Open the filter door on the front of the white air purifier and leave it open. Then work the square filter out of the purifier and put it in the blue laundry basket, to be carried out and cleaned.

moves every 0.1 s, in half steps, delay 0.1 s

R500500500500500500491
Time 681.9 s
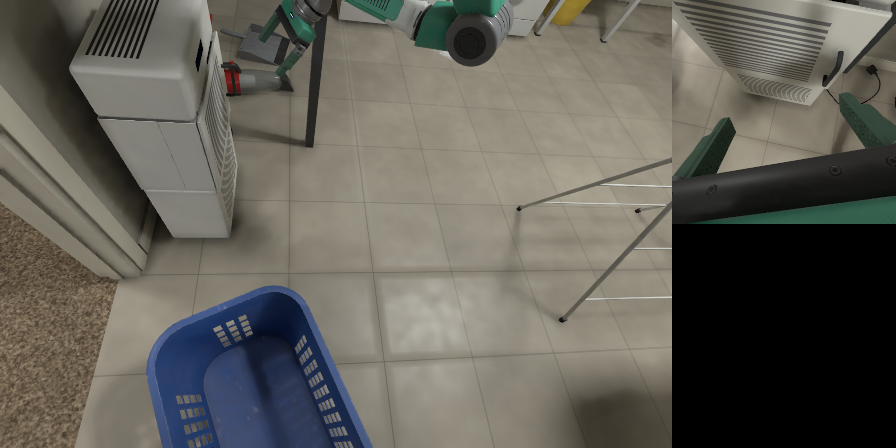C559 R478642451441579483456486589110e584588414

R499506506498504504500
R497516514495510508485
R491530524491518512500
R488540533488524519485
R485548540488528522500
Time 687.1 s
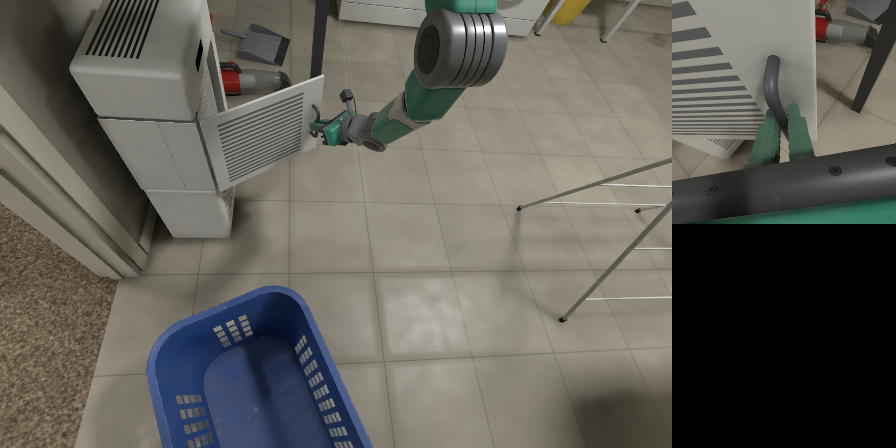C559 R511679431437552558568500574010e553569363

R545502387497534499500
R539502384497534499500
R529502383497534499500
R520502381497534499500
R509502379497534499500e446514515
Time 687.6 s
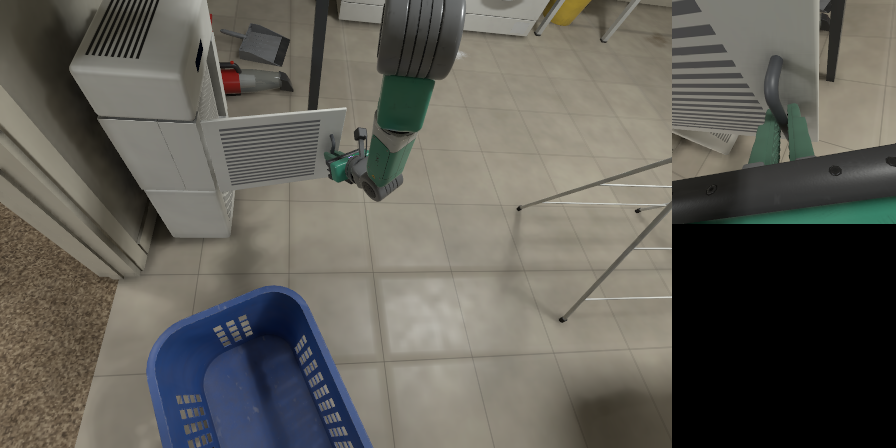C559 R521679404457552574587500550010e536562357

R503502380497532499500e453528527
R496502399497528499500e466536533
R493502424497522499500e487536529
R495502458e498522515
R498502482e499508503
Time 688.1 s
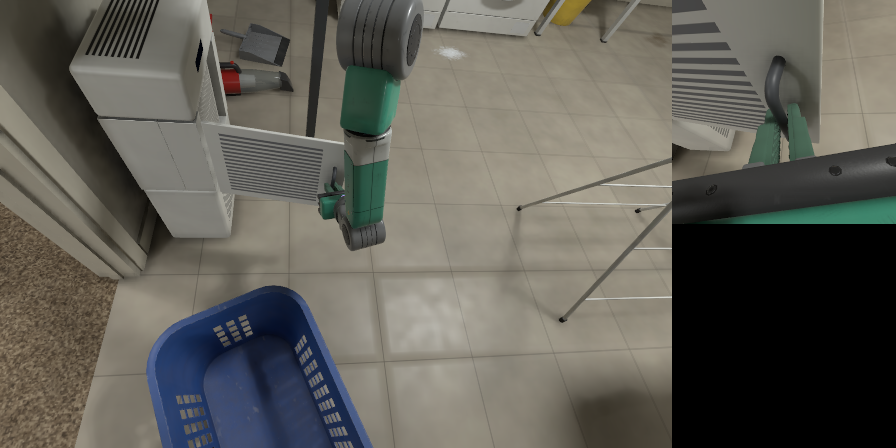C559 R522679379478552583597500526010e527569364

Re501500497
R501502497
hold
R501502497498500501518
hold
hold
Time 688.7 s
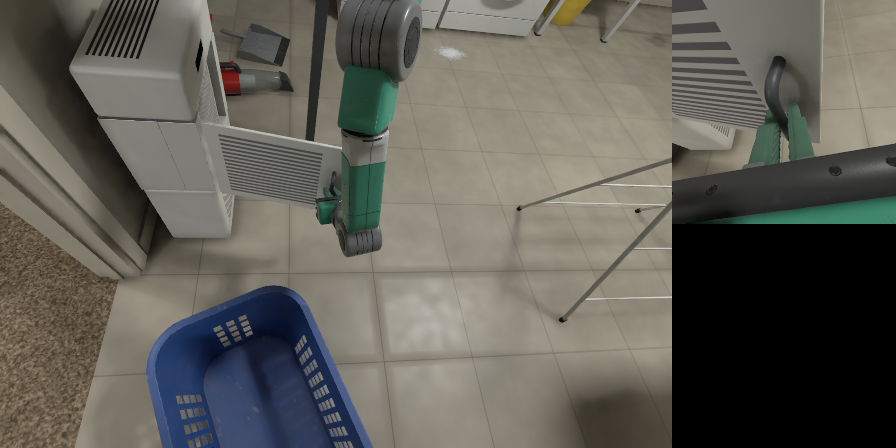C559 R521679376479552583597501524010e527570365

hold
hold
hold
hold
hold
R506498491501498497509
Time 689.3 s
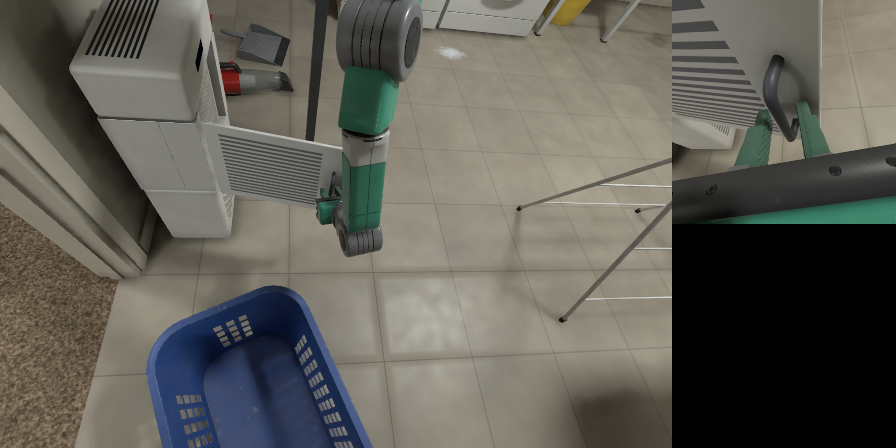C559 R521679376479552582597501524028e527570364

R520492476502496496500
R544490473503488493518
R570492485508478490500
R581498506512470485505
R575504526513466483500
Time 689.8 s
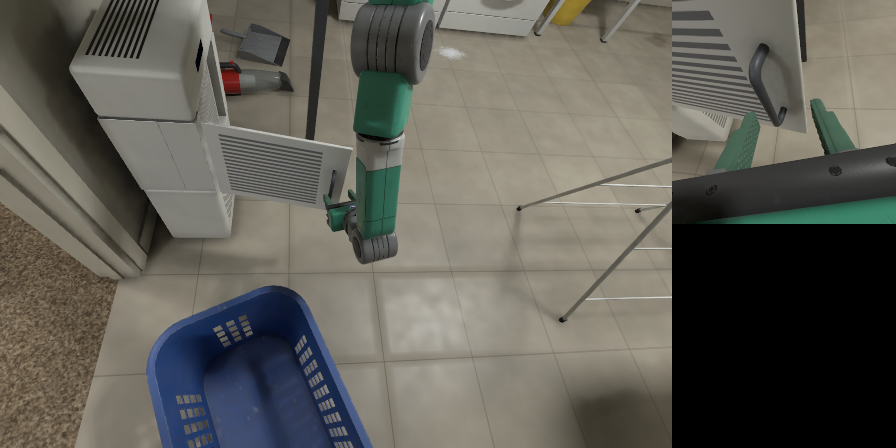C559 R529677372475552582595496532055e534571364

R560506540514464482500
R544506548516464483500
R534506554516466483500
R523504559516466483500
R508504559517466485500
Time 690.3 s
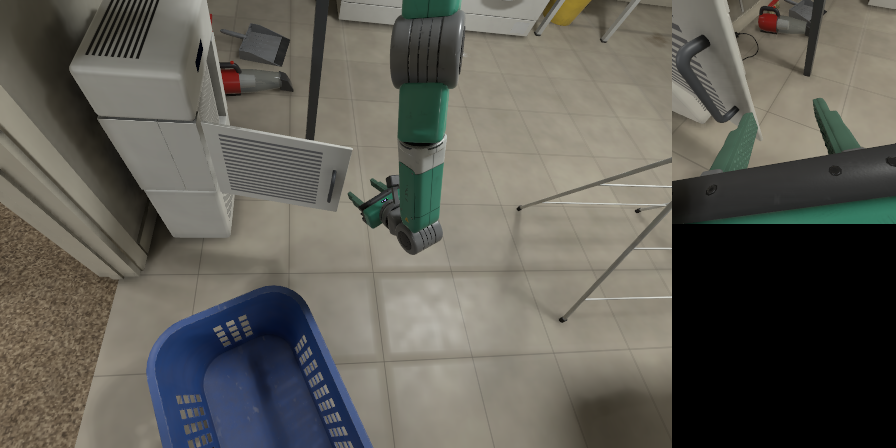C559 R543679381458547578580478556060e546573366

R498504560517466485500e523496500
R488502564518466484500
R478500563518466484500
R467498561519466486500
R456498562519466486500
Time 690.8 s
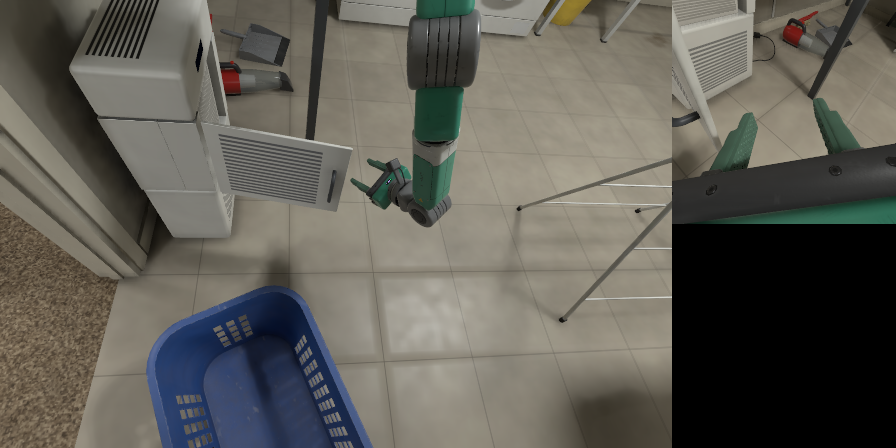C559 R542679396442543570557459572060e551572366

R449496562520468487500
R441494560520468487500
R433492558520468487500
R426490555520468487500
R420488552521466489500
